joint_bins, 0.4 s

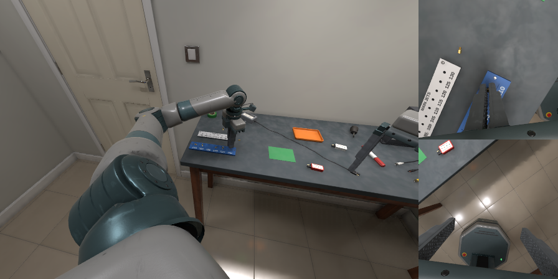R joints 110 11 -95 90 -71 89 -102, 574 40 251, 0 0 -100, 0 -100 0, 128. L joints 36 67 -29 102 73 -102 12, 524 532 36, 1 0 -100, -18 -98 0, 5. Torso joints 698. Camera 101 74 583, 42 64 -64, 84 -54 0

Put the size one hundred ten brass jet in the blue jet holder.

128 128 128 128 128 128 128 255 126 127 127 128 126 131 128 0 128
